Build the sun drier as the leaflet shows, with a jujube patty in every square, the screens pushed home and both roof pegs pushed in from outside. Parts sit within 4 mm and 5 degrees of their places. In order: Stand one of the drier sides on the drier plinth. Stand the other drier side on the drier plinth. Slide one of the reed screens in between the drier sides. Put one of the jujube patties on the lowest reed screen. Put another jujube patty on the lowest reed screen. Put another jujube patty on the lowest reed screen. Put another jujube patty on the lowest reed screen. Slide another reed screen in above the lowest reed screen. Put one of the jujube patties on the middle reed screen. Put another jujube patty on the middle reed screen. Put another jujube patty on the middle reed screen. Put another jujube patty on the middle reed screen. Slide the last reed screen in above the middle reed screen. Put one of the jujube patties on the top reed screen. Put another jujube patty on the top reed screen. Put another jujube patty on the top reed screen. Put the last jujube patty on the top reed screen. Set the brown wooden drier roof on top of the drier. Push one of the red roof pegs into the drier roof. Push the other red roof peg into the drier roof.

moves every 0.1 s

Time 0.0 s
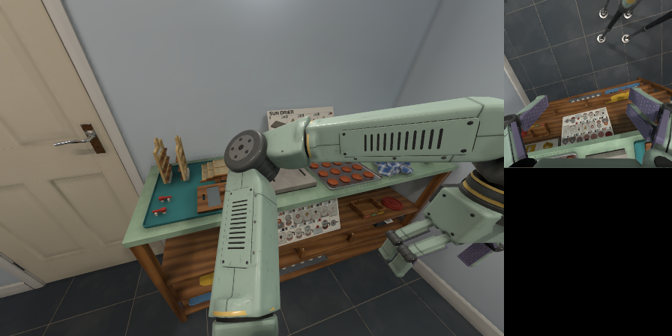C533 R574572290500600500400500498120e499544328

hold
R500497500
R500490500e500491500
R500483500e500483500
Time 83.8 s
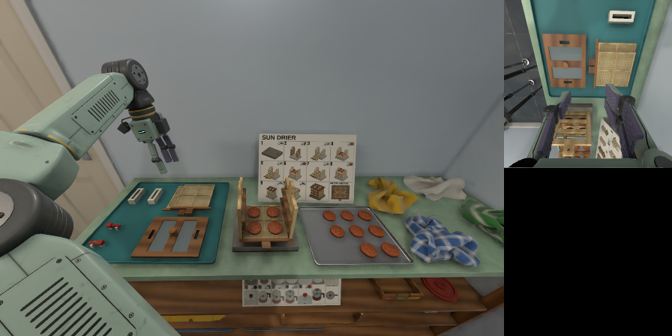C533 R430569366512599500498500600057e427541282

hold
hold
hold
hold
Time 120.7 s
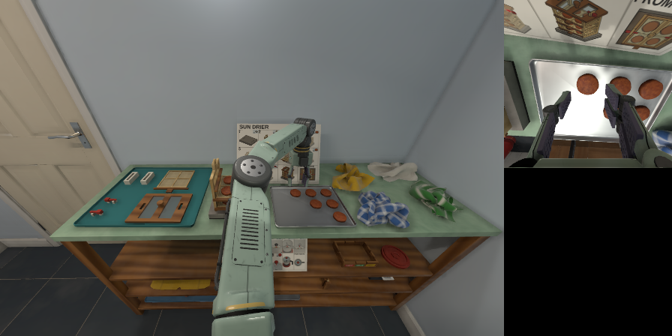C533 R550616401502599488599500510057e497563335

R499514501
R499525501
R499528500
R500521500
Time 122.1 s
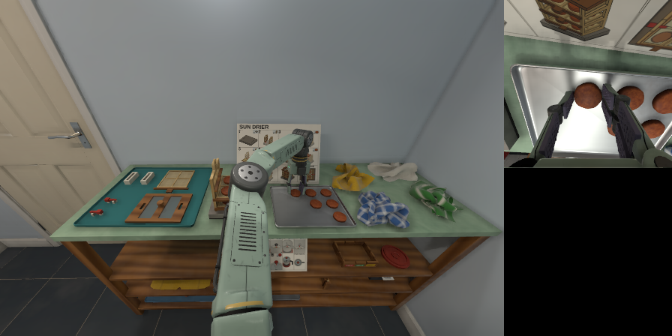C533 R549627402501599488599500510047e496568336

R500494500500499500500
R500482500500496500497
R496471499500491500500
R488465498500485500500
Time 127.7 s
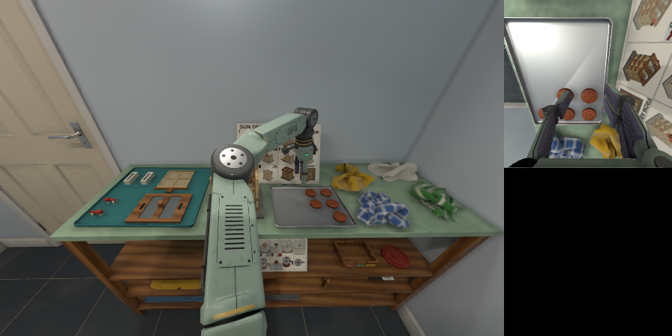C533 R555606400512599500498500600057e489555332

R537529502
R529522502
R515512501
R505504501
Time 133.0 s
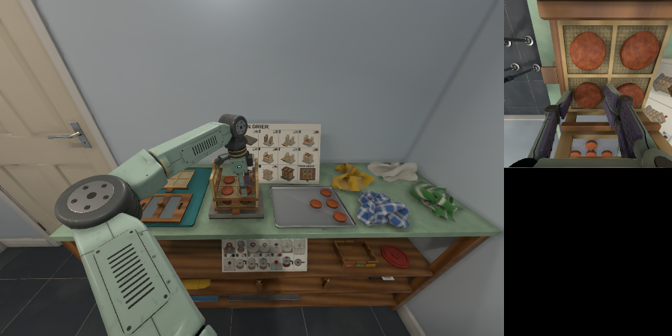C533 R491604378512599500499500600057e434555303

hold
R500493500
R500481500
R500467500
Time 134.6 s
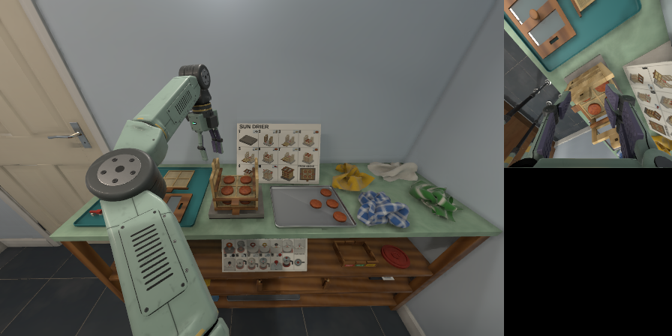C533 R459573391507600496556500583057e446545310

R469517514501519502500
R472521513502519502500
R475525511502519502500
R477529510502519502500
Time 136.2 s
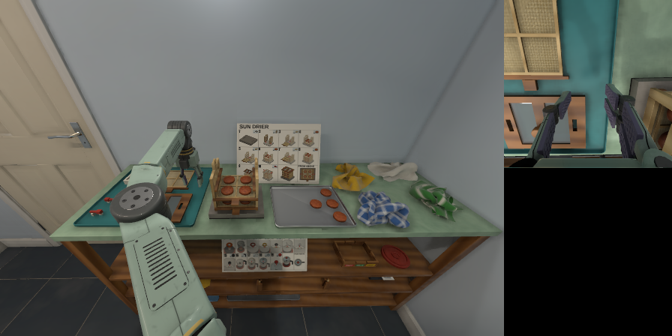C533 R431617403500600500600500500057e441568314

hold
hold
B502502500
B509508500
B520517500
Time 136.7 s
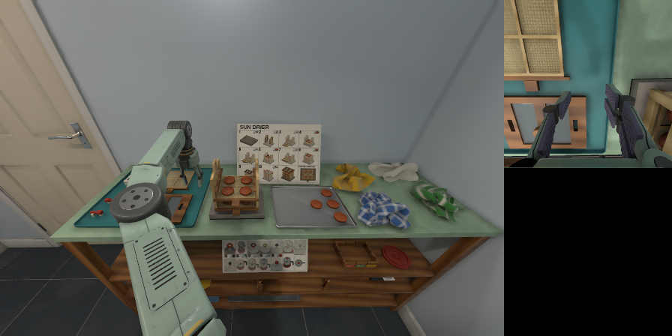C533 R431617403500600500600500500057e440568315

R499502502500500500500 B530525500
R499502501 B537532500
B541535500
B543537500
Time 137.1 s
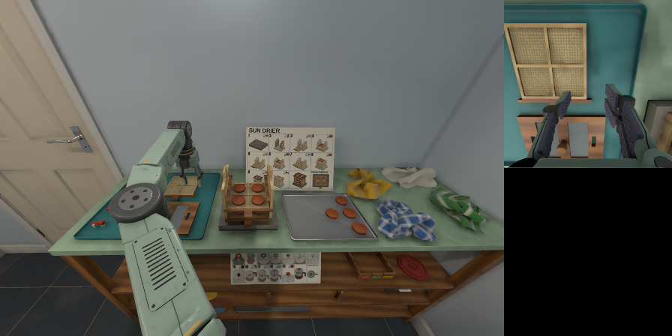C533 R431617403500600500600500499057e440568314

B542536501
B537532501
B530526500
B523520500
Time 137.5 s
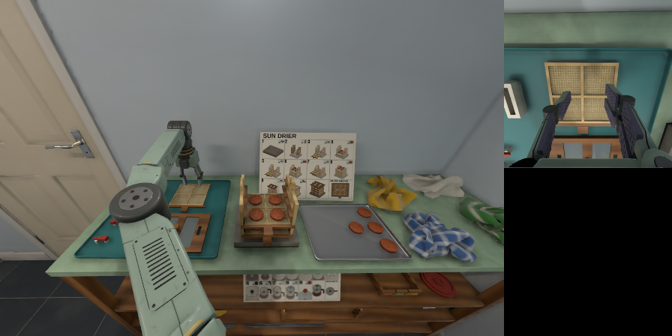C533 R431617403500600500600500500057e440568314

B513511500
hold
hold
hold
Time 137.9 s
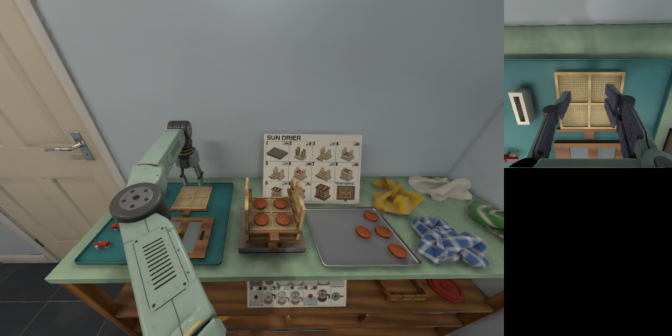C533 R431617403500600500600500500057e440568314

hold
hold
hold
R501507499500500500460
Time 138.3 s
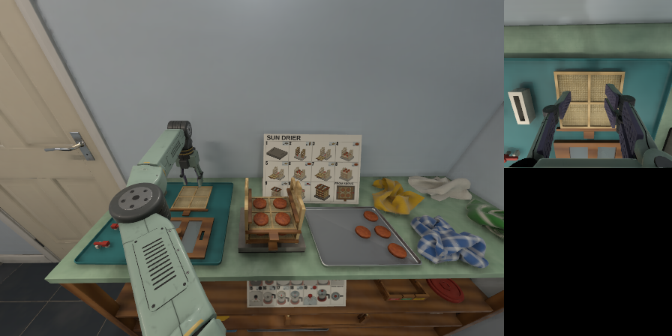C533 R431617403500600500600500500057e440568314

R502514498500500500460
R501516498500500500460
R501515499500500500463
R500514500
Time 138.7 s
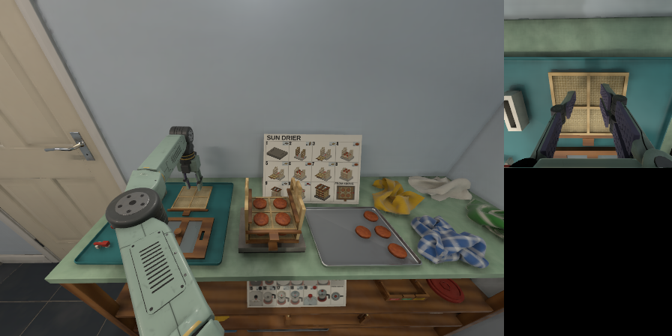C533 R431623403500600500600500500037e438571313

R500513500
R500511500
R500509500
hold
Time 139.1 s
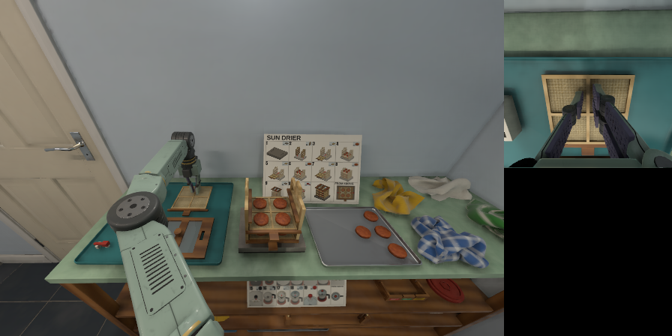C533 R431628403500600500600500500016e438574313

R499502500
hold
hold
R500502500500500500492
R500502500500500500492
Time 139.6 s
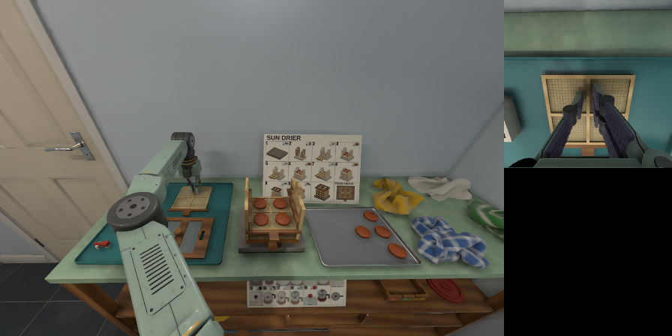C533 R431628403500600500600500500012e438574313

R500502500500500500485
hold
hold
hold
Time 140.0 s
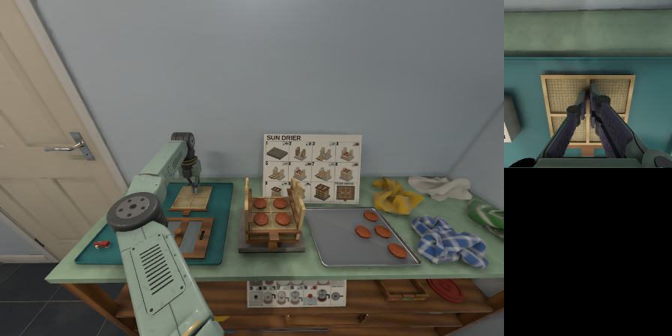C533 R431628403500600500600500500005e438574313

hold
hold
R500494500
R500481500
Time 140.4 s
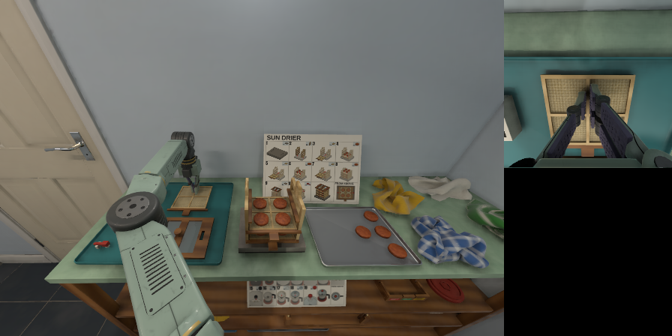C533 R431626402500600500600500500005e438573312

R504471491
R511471475
R516475463
R518476457
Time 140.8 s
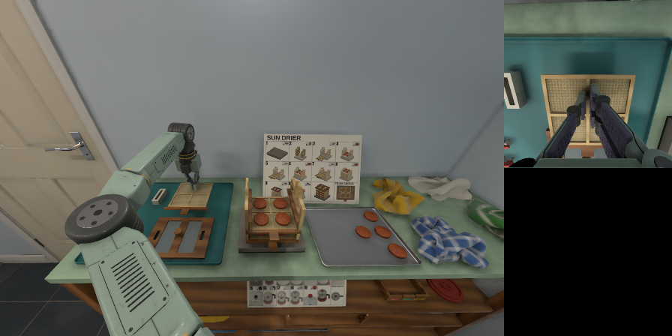C533 R437615391499600501600501500005e430567303

R519477455
R519478455
R521478454
R521477454
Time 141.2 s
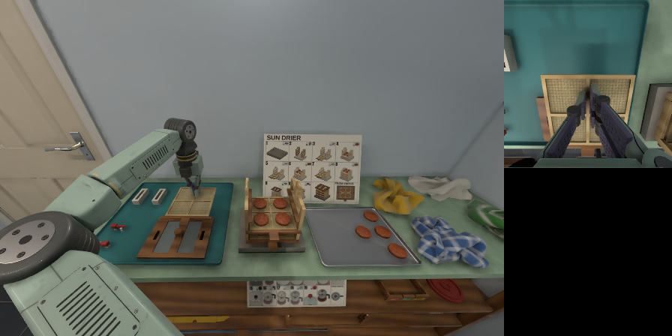C533 R445605372499600501600501500005e421561287

R520477454
R520478454498499499500
R520478454
R520478454e493492472
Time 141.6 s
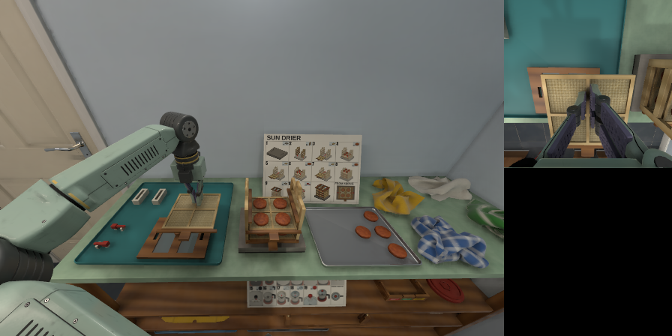C533 R453596352499600501600501501005e417556274

R520477454
R520477454
R520478456
R522478456
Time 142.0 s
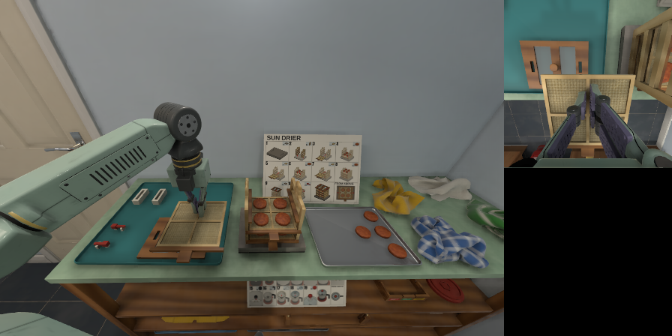C533 R462586333500600501600500501005e415552261

R528478460
R536480467
R544488477
R549500488e510485519
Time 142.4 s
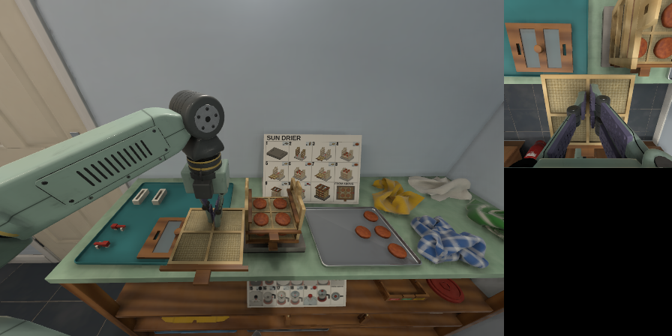C533 R479580320499600500600501501005e417545258

R553509494500499499500e509496536
R552516497e510499540
R551519497500500499500e514495538
R551521497e517501545
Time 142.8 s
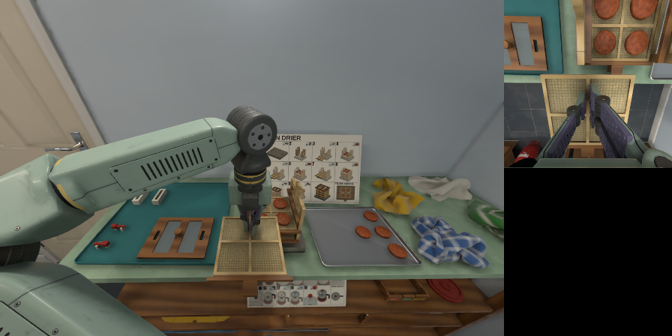C533 R501587319499600500600501502005e422541273

R548520497e517508549
R538516498e516512544
R526510499e512508529
R513505499e507504513
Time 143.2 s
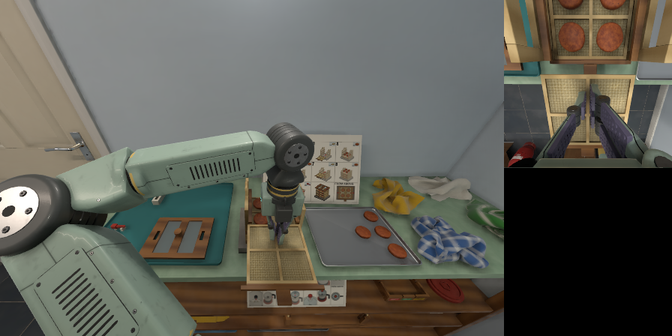C533 R514593318499600500600501501005e429545290

hold
hold
hold
R500500506
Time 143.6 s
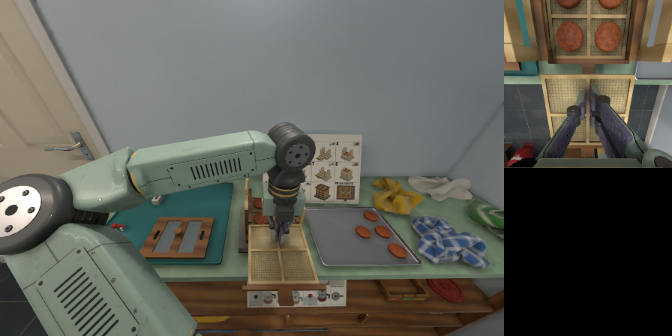C533 R515593318500600500600500501005e430545291

R500500512
R500500516
R500500520
R500500527
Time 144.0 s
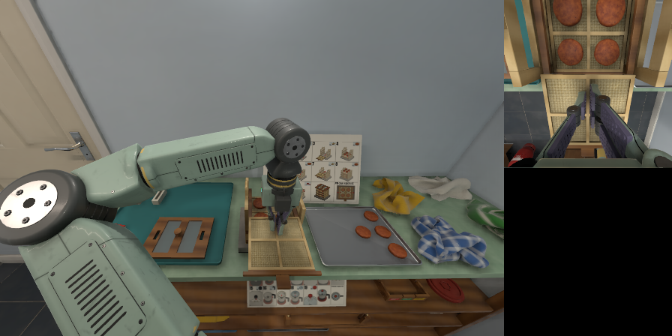C533 R515593326500600500600500501005e431545294

R500500534
R500499541
R500499543
R500500544
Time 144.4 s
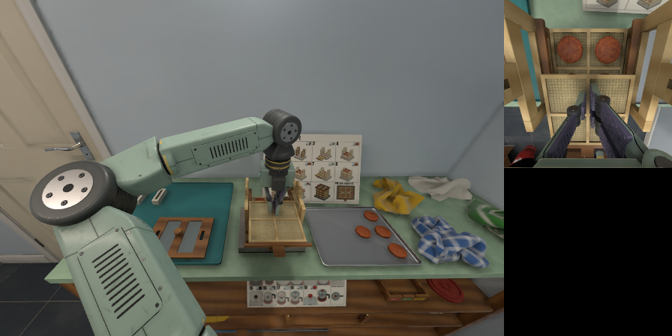C533 R515593344500600499600500501005e436546300

R500500540
R499501534
R499502527
R500502519
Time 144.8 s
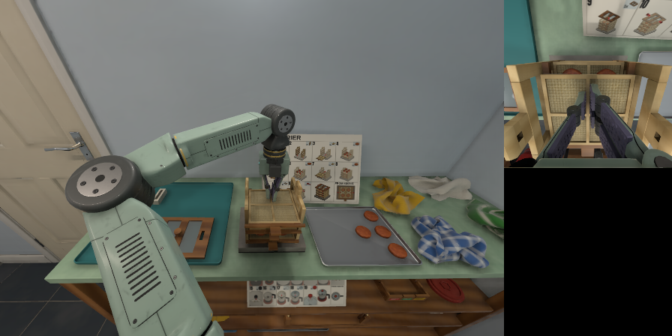C533 R514593357500600500600500501005e441547306

R500501513
R500500508
R500500505
hold
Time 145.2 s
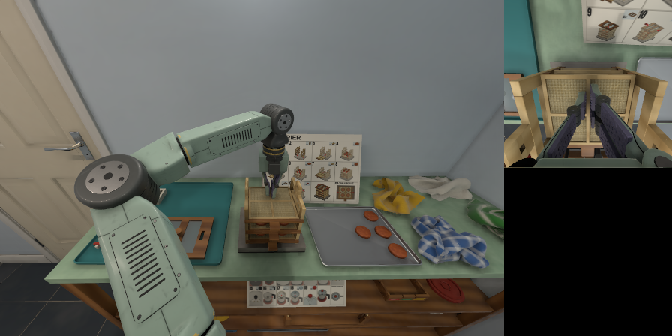C533 R514594361500600500600500502005e442547308

hold
hold
R500499501500500500540
R500498501500500500540
R500498500500500500540
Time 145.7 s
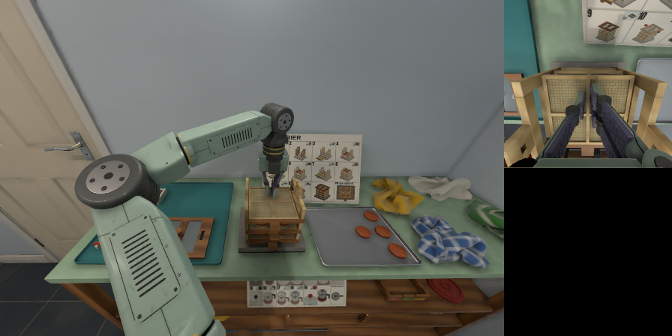C533 R514593361500600500600500502012e442547308

R500499499500500500540
R500499499500500500538
R500497500
R500490500
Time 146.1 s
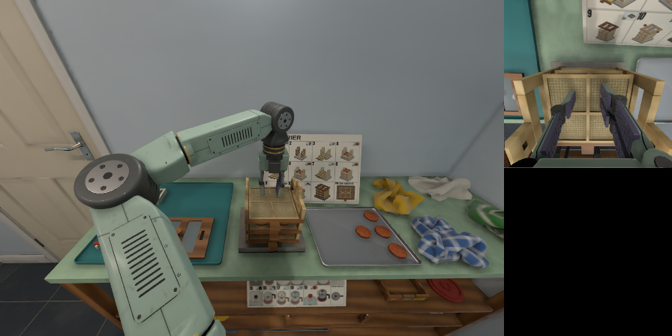C533 R514592361500600500600500502046e442547308

R501482500
R501468500
R500458500
R500459500e509486499
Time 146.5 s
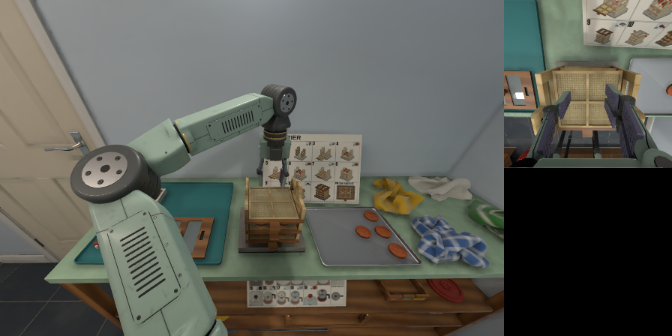C533 R514580361500600500600500502057e445541307

R500468500
R500484501
R500494500
hold
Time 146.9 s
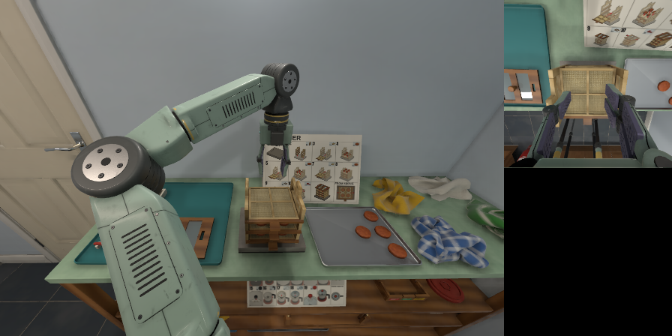C533 R514571361500600500600500502057e447539307

hold
B499499500
B495495500
B487487500
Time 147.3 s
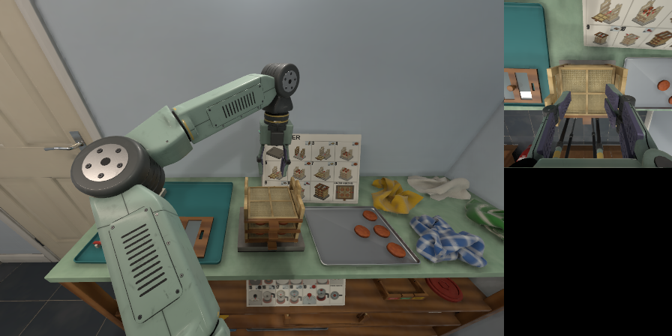C533 R515571361500600500600500502057e447538307

B478477500
B470470500
B466466501
B465465501
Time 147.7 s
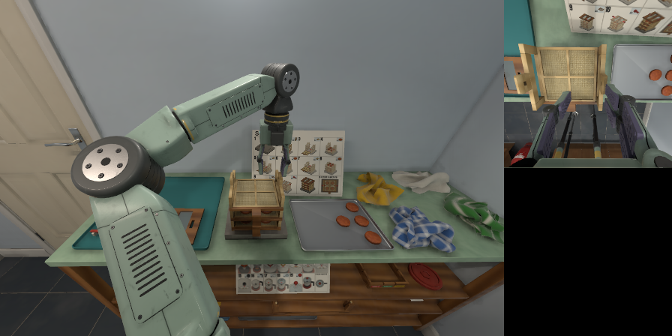C533 R515571361500600500600500502057e446539309

B467467500
B472472500
B479479500
B487487500
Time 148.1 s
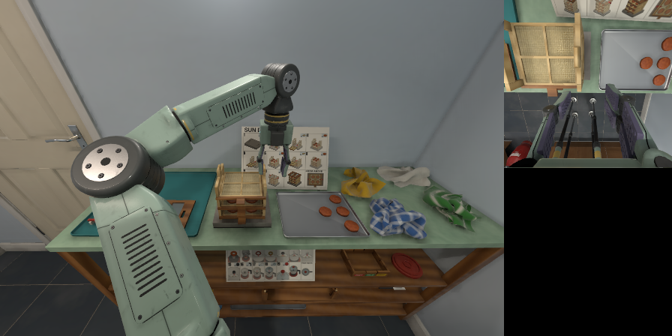C533 R514571361500600501600500502057e446539308

hold
hold
hold
hold
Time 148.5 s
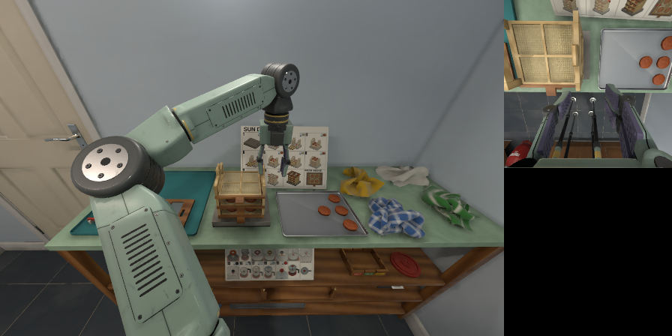C533 R514571361500600500600500502057e448538307

hold
hold
hold
R513510503
R526520505
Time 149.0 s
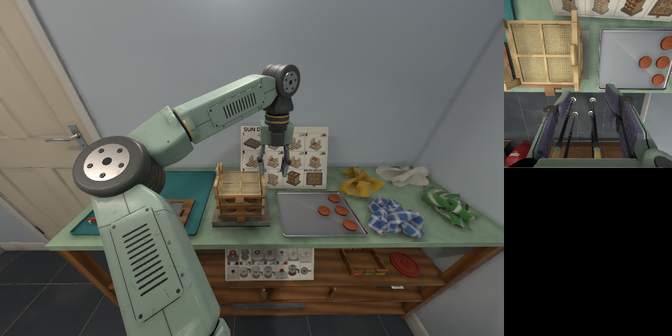C533 R516573361500600500600500502057e449539308

R535527508500497500500
R537528508500492500500
R538529508500487500500
R538528508501483500500e524513521
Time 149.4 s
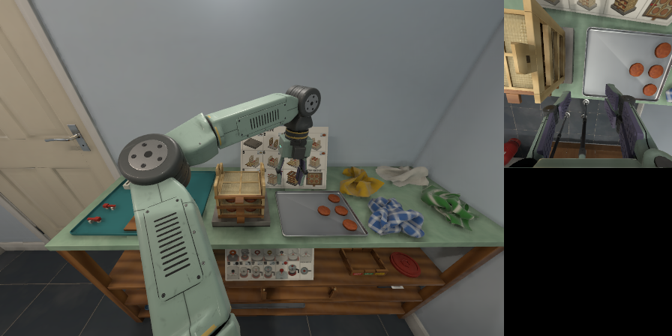C533 R530583364500600500600500510057e458541316

R536527508501481499500e523519522
R535527507500481499500e524516519
R536528507500481500500e527511516
R536527508501481500500
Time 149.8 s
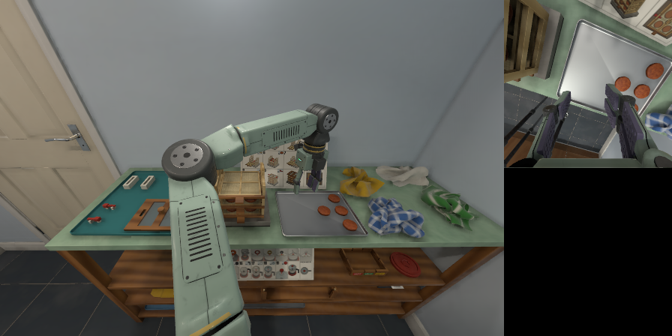C533 R548597368499600499592501540057e470548325

R536526508501481499500
R535527507501481499500
R536527507500481500500
R535526508500482500500
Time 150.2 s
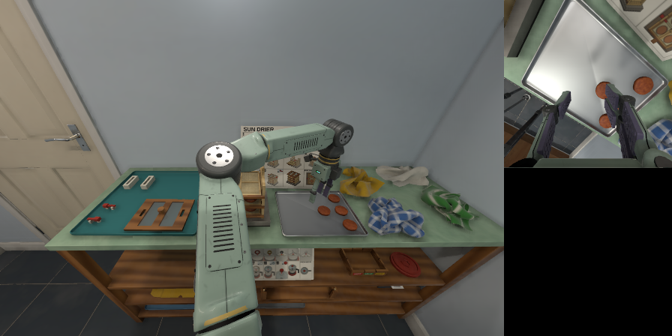C533 R563608371499600499577501564057e483552330

R530523507501484499500
R523518505501488499500
R513510502501493499500
R505503501
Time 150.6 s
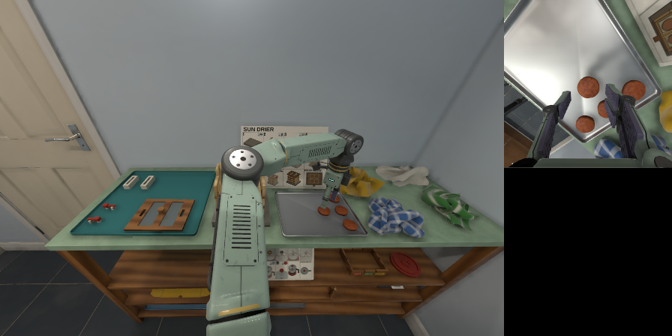C533 R573616373500600500564500577057e492555333

hold
R500499500500500500500
hold
R500502500
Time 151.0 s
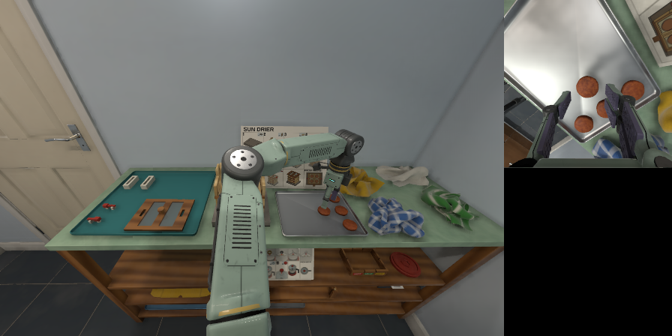C533 R573616373500600500563500577057e493555333

R499514500
R498526500
R498528500
R499520500
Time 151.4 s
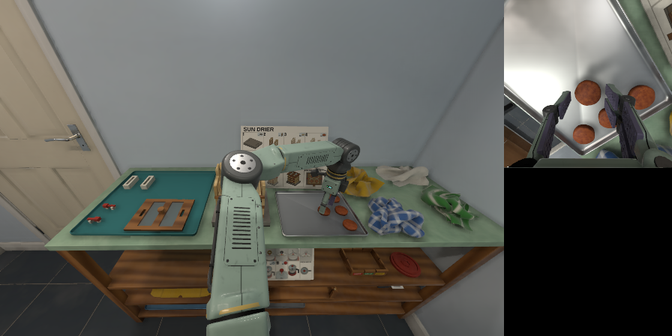C533 R573623373500600500563500577057e492559334

R500511500
R500504500
hold
hold
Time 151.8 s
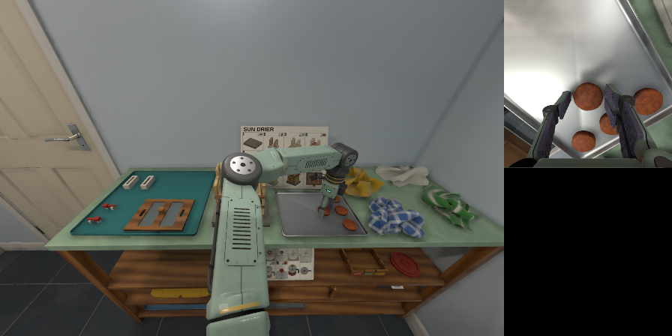C533 R573628373500600500563500577057e492560334

hold
hold
R500500500500500500488
hold
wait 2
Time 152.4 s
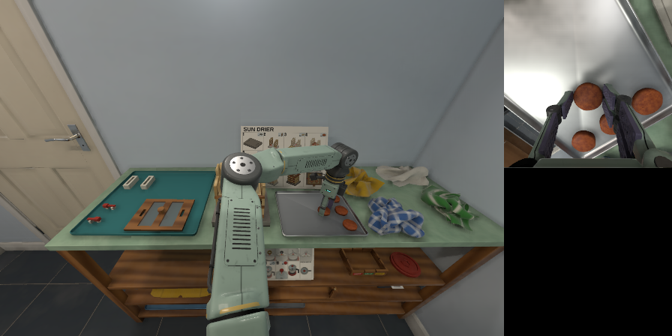C533 R573628373500600500563500577049e492560334

hold
hold
R500492500500499500497
R500479500500498500500
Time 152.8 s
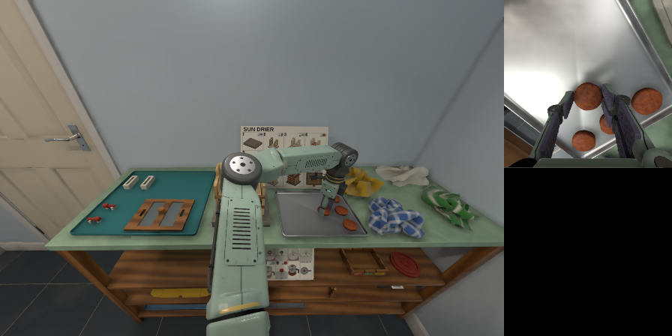C533 R573627373500600500563500578047e492560334

R493468502500496500500
R480463503500493500500
R468462506500490500500
R462463506500489500500
